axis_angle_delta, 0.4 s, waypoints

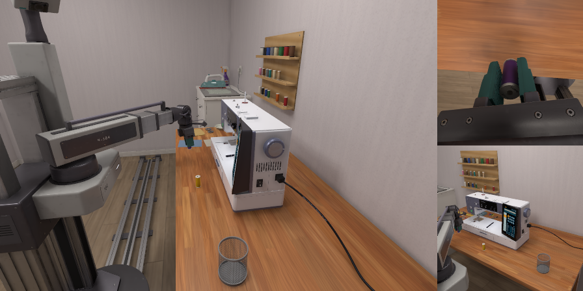R 457 401 120, 13 4 -99, 27 -96 0, 22. Base. Camera 436 -775 585, 14 91 -38, 99 -15 0

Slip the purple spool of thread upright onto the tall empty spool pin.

position: 0.0 0.0 9.8; rotation: 0.29 -0.96 0.00 0.4; gripper: 1.5
base: 0.0 0.0 0.0
